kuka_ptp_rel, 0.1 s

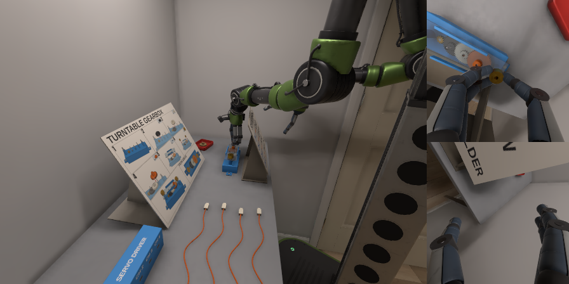R joints -15 -31 119 0 -83 0, 357 -146 172, 68 19 -71, 68 18 71, 126, tips 0 -75 146, 12 74 147, -12 74 147. L joints -23 -2 83 13 -43 160, 469 40 82, 0 0 -100, 80 -59 0, 16, tips 0 16 146, 12 -17 147, -12 -16 146. Torso joints 827. Base. Camera -22 749 443, 61 -69 -39, -75 -66 1

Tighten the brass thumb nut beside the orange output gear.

L: PTP_REL {A1 1.38, A2 0.72, A3 -0.82, A4 6.83, A5 -3.36, A6 -11.93}
L: GRIP(0.5)
